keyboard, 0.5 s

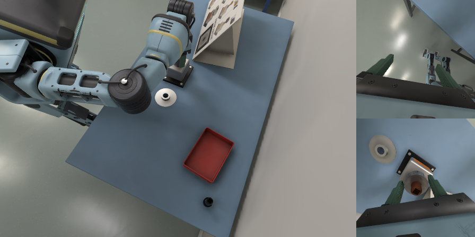R 15 659 590, -1 100 1, -37 -1 93, 63. L -190 534 1013, 0 100 0, -3 0 -100, 110. Base. Camera 1616, 2 90 44, 100 -2 0

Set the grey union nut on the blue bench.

R> k1 e60
